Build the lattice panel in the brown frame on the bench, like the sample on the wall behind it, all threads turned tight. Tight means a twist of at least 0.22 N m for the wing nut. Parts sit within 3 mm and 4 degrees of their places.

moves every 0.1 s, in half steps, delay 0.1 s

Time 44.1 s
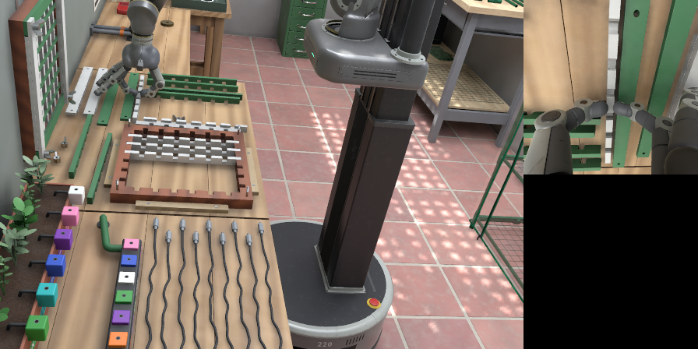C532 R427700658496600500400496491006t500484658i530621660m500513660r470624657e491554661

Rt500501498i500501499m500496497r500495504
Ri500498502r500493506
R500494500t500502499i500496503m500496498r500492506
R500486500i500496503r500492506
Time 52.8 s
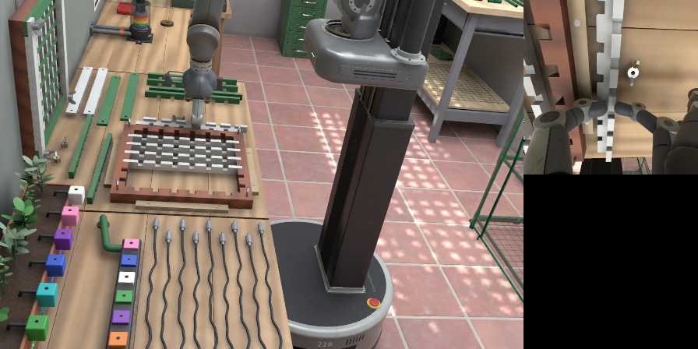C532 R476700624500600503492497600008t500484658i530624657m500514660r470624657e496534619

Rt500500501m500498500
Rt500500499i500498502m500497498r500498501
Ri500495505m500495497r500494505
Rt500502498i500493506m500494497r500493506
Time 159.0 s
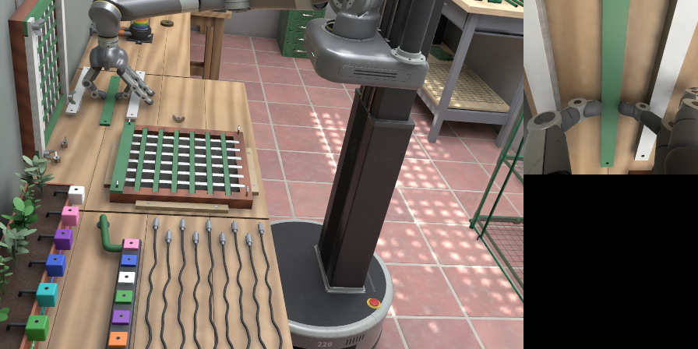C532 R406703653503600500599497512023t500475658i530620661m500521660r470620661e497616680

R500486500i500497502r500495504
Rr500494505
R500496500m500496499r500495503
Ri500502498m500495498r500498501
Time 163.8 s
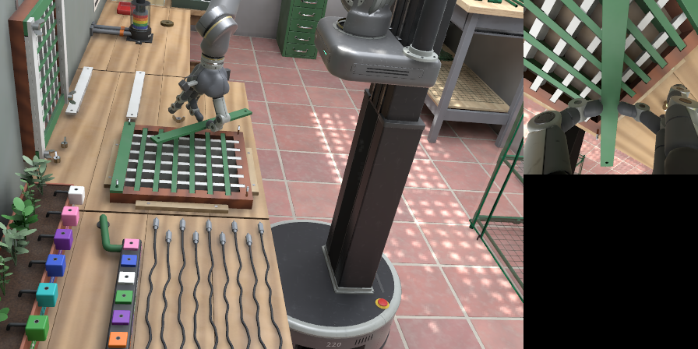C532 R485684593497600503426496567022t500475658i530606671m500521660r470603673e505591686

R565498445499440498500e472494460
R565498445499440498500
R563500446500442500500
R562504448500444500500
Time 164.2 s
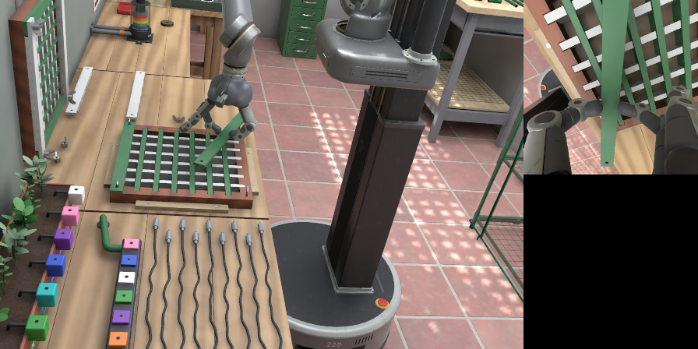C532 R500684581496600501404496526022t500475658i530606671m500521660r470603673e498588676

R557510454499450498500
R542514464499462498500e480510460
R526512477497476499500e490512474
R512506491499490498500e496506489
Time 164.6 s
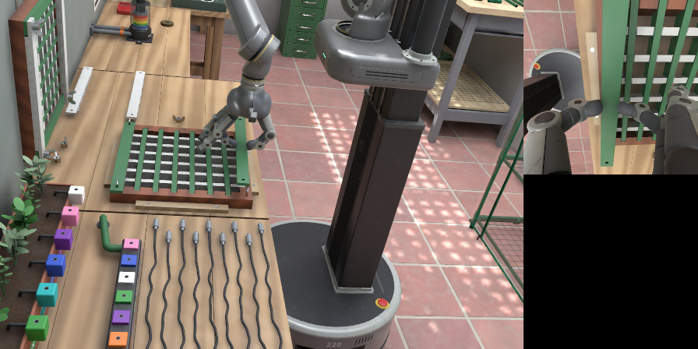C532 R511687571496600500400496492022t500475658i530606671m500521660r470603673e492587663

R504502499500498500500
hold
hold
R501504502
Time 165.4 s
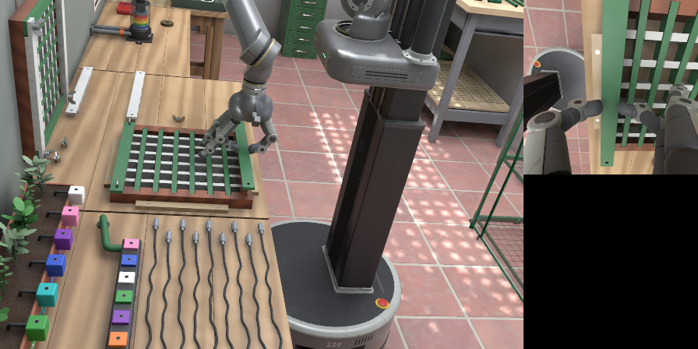C532 R512689571497600499401497489022t500475658i530606671m500521660r470603673e491588662

R499502498
R501502497
hold
R503500501
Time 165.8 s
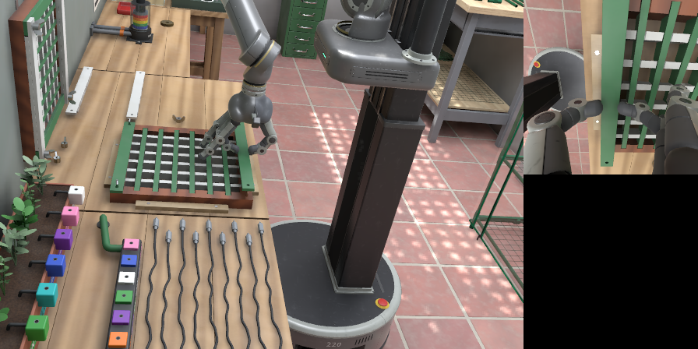C532 R512690571497600499401497490022t500475658i530606671m500521660r470603673e491589662

R501502504
R499504503
R498504501
hold
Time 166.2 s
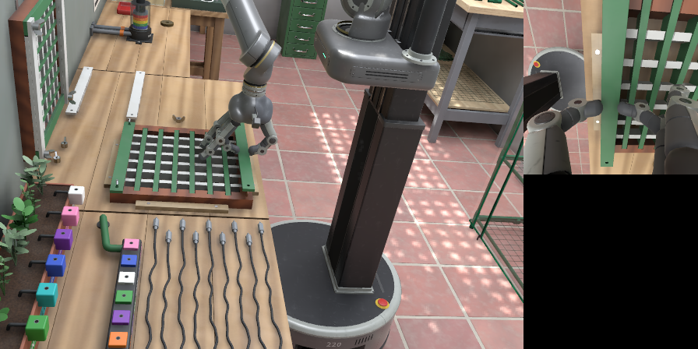C532 R512690571497600499401497489022t500475658i530606671m500521660r470603673e491589662

hold
hold
R500508500
R500516500
R502518499
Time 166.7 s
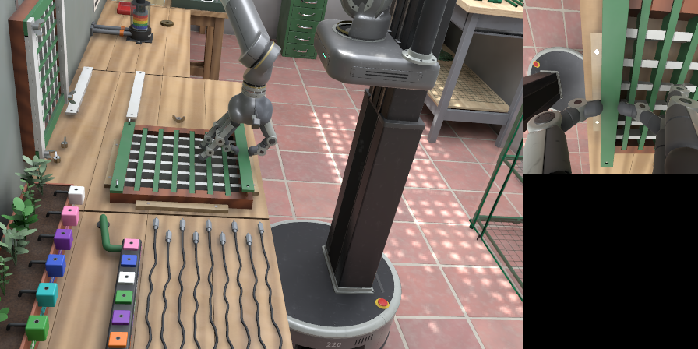C532 R512691571497600499401497489022t500475658i530606671m500521660r470603673e491590662

R502516499
R500514500
R498510501
hold
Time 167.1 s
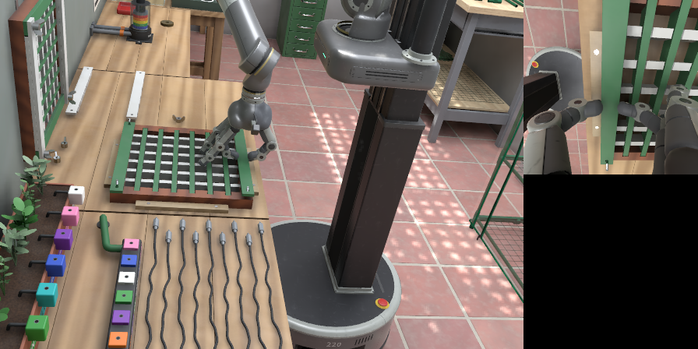C532 R512695571497600499401497489022t500475658i530606671m500521660r470603673e490592661

R500502500
R500502500499500498500
hold
Rt500502499i500507496m500497499
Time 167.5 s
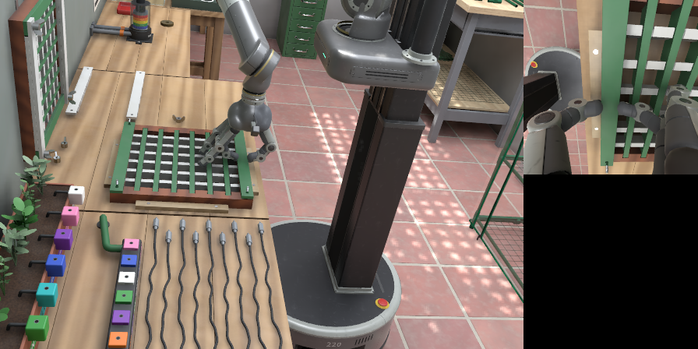C532 R512695571497600499401497490022t500475658i530606671m500521660r470603672e490592661

R500500500t500501500i500502499m500499500
R500498500t500499500i500499500m500501500
R500490500t500497500i500497502m500502500
R496482501t500496500m500504500
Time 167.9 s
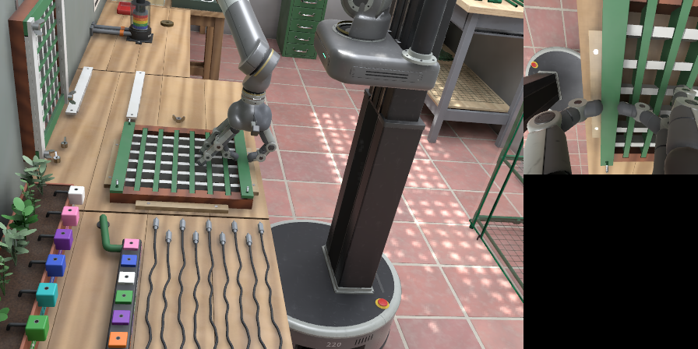C532 R512695571497600499401497490022t500475658i530609669m500521660r470603672e491592661

R486476514t500497500i500508495m500504500r500507496
R472476532i500508495r500514491e519480544
R447484557i500513491r500514490e533478569
R424496581i500508494r500511492e546470585
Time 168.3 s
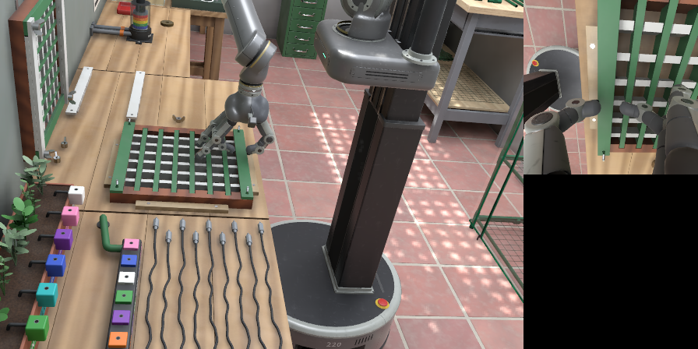C532 R508690574497600499401497489029t500472658i530609670m500525660r470609669e493588666

R412500594i500507494r500509492e554472584
R410500599i500508493r500507494e556474577
R409500597i500508493e551474566
R407500598r500505496e545478551
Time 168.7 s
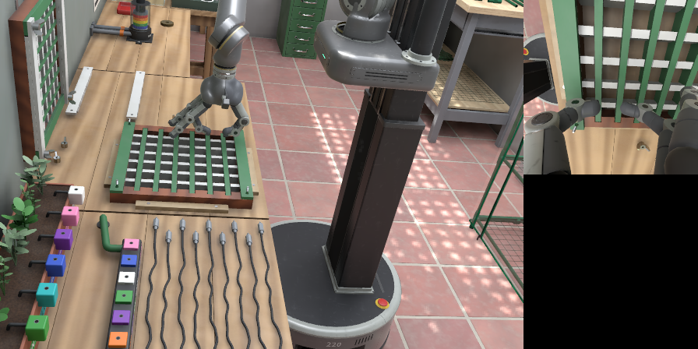C532 R490690594498600499401498489030t500472658i530618662m500525660r470620661e504582685

R407502598e543486545
R409500597e535492534
R409498597i500501499e527494526
R407500598e520494518
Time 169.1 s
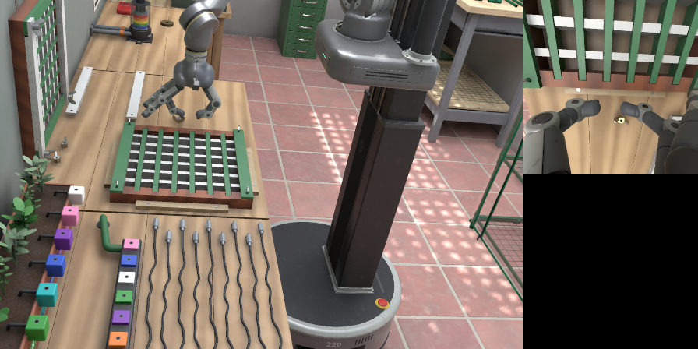C532 R469690616498600499401498489030t500472658i530624658m500525660r470624657e514579695

R409502597e513502512
R407500598501502504500e507502506
R409502597e501508502
R409506597e492520497
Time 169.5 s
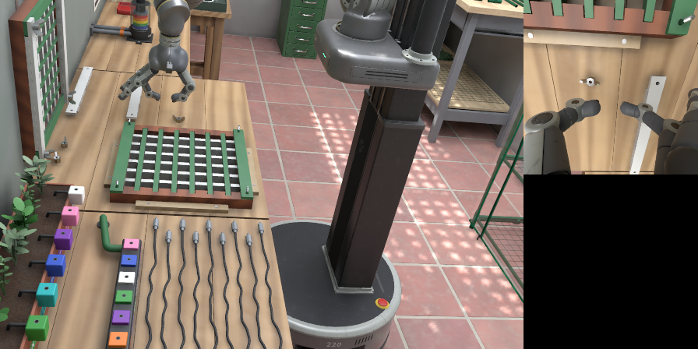C532 R449690638498600499401498490030t500472658i530625657m500525660r470625657e517579698

R412516594e483530489
R418524587e479534485
R439522564e484530487
R463516538
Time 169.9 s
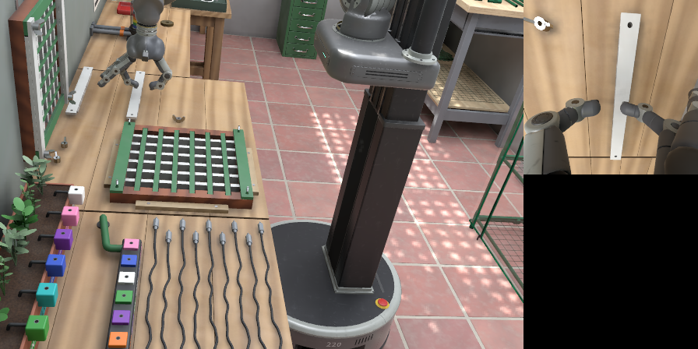C532 R429693659498600499401497490030t500472658i530625657m500525660r470625657e514585696

R483508517
hold
hold
hold
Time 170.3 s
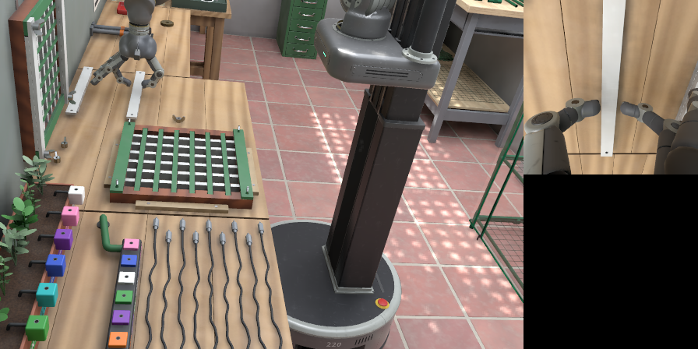C532 R424695665497600499401497490030t500472658i530625657m500525660r470625657e512588694

R500506500
R499512498
R499520498
R500524500
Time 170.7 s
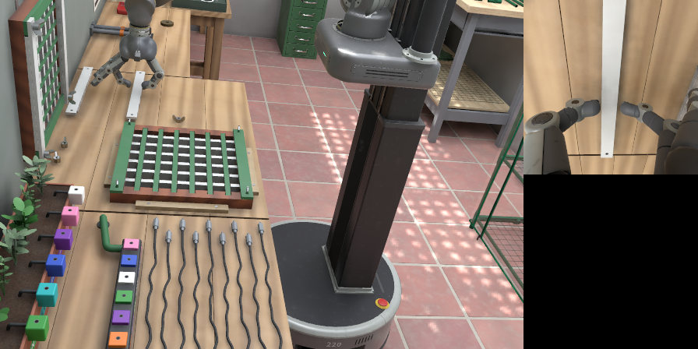C532 R424697664497600499401497490030t500472658i530625657m500525660r470625657e512588694

R500522500
R500514500
R502506499
R502502499
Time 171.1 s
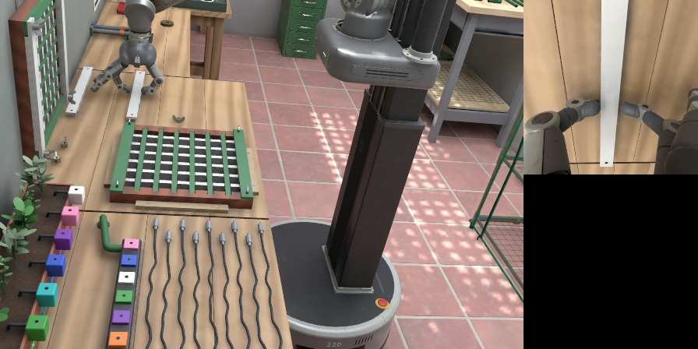C532 R424701664497600499401497490030t500472658i530625657m500525660r470625657e511591694

hold
Rt500505500m500495500
hold
Rt500505500m500495500
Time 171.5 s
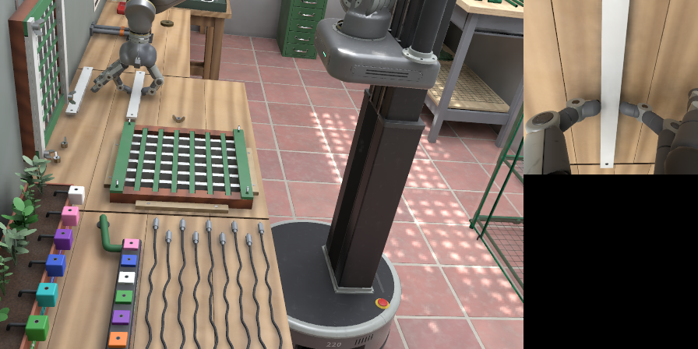C532 R424702664497600499401497490027t500473658i530625657m500523660r470625657e511591694

Rt500499499m500499499
Rt500500499i500497503m500496498r500497502
Rt500501498i500493506m500494497r500493506
R500500500t500503499i500493506r500493506
R500492500i500492506r500492506
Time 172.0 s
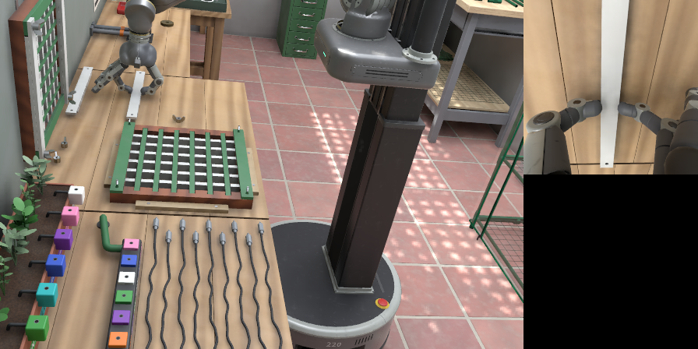C532 R424701664497600499401497490023t500474657i530621660m500521659r470621660e511591694

R500486500i500492506r500492506
Rt500503499i500492506r500492506
Ri500492505r500492505
Rt500504499i500492505r500492505
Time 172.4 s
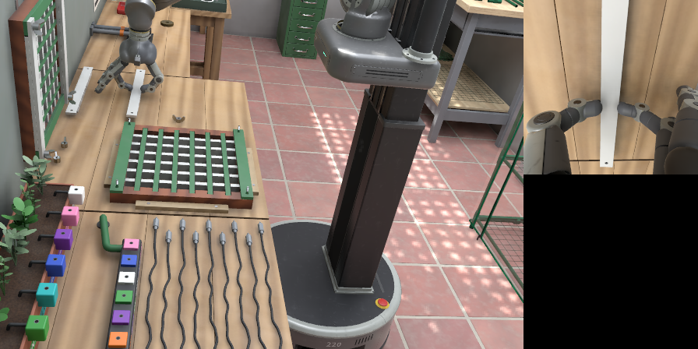C532 R424700664497600499401497490022t500475658i530612667m500520659r470612667e511589694

R500498500i500493504r500494504
Ri500493504m500495499r500494504
hold
R504490494500504500500t500503498i500496502r500498501
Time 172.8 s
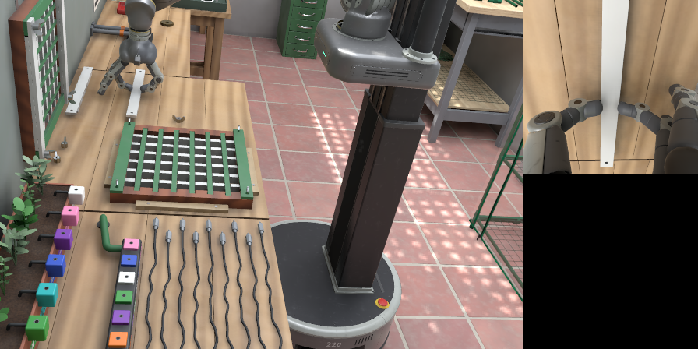C532 R424699664497600499401497490022t500475658i530603672m500521660r470604672e511589694

R514470482500512500500e510480509
R529446463500526500500e516464513
R544424442500544500500e518446512
R557428426500556500500r500499500e516444509
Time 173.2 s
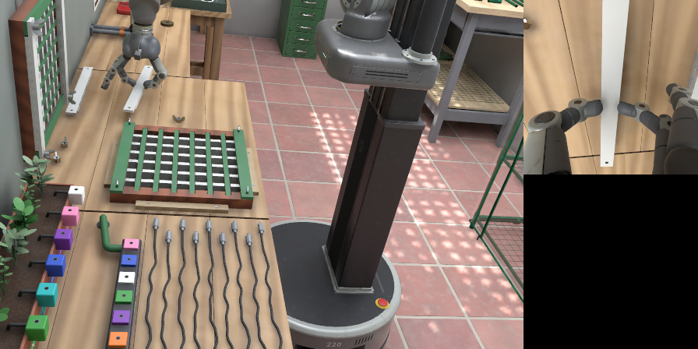C532 R428691658496600500400496506022t500475658i530600674m500521661r470602673e513585696

R561450421500560500500e513462506
R563474418499560498500e504482500
R563490418499562496500r500498501e496494495
R561498419499562498500e491506493
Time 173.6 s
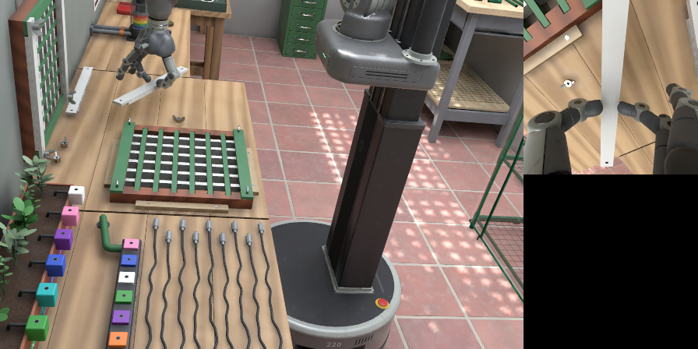C532 R442681641496600502413496550022t500475658i530600674m500521661r470601673e516576697

R561500421497562499500e492512495
R563504420497562499500e488514492
R563506418499560498500e482520488
R563514418499560498500e476534482
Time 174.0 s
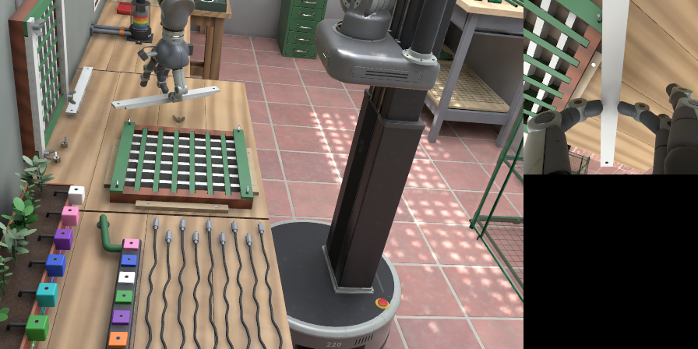C532 R456682623498600503446496584022t500475658i530600674m500521661r470600674e514578696

R558524424497558499500
R548528436497548499500
R535522457499534498500
R518512476500518500500
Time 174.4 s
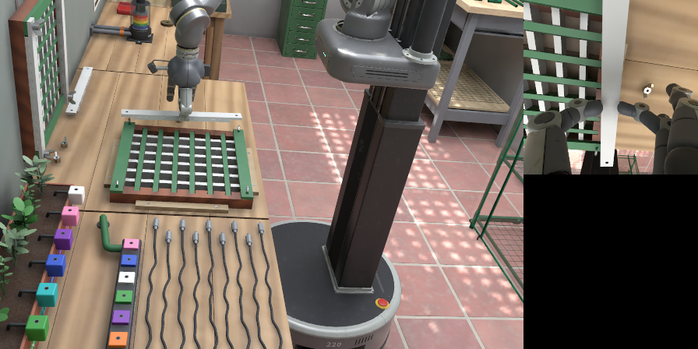C532 R468687608499600503484497599022t500475658i530600674m500521661r470600674e509586691

hold
hold
hold
R500500500
